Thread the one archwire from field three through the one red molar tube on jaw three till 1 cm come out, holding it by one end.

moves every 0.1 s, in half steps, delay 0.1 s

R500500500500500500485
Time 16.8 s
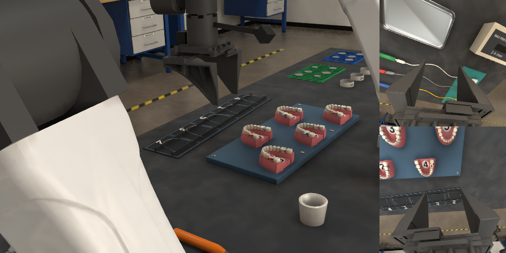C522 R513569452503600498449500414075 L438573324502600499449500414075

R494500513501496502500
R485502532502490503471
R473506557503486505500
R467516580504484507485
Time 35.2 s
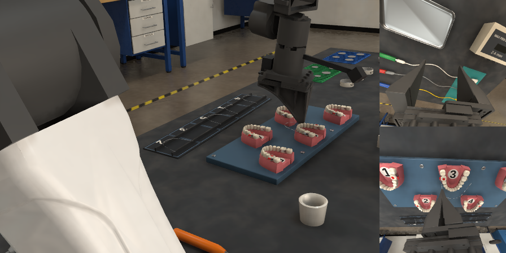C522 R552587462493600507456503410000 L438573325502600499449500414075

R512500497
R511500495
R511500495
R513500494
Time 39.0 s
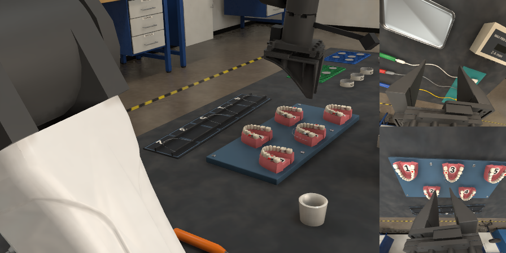C522 R556572461494600507456504410030 L438573325502600499449500414075

done
